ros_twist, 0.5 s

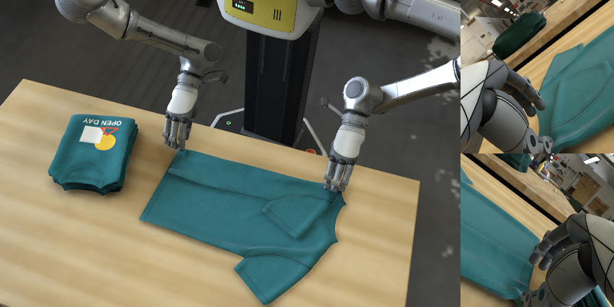R 493 -54 864, 34 5 -94, 93 12 34, 36, tips 14 24 134, 25 77 136, 7 77 135, -11 77 131. L 440 358 865, 33 5 -94, -93 -12 -34, 36, tips 14 -24 134, 25 -77 136, 7 -77 135, -11 -77 131. Base. Camera 1179 422 1908, -54 -26 -80, -43 90 0

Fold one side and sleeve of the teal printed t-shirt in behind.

right_twist: {linear: {x: 0.047, y: 0.004, z: 0.068}, angular: {x: -0.01, y: 0.14, z: 0.00}}
right_gripper: {position: 0.036}
right_thumb: {thumb_x: 0.000, thumb_y: 0.000, thumb_z: 0.000}
right_index: {index_x: 0.000, index_y: 0.000, index_z: 0.000}
right_middle: {middle_x: 0.000, middle_y: 0.000, middle_z: 0.000}
right_ring: {ring_x: 0.000, ring_y: 0.000, ring_z: 0.000}
left_twist: {linear: {x: 0.047, y: 0.006, z: 0.070}, angular: {x: -0.03, y: 0.12, z: 0.00}}
left_gripper: {position: 0.036}
left_thumb: {thumb_x: 0.000, thumb_y: 0.000, thumb_z: 0.000}
left_index: {index_x: 0.000, index_y: 0.000, index_z: 0.000}
left_middle: {middle_x: 0.000, middle_y: 0.000, middle_z: 0.000}
left_ring: {ring_x: 0.000, ring_y: 0.000, ring_z: 0.000}
cmd_vel: {linear: {x: 0.000, y: 0.000}, angular: {z: 0.000}}
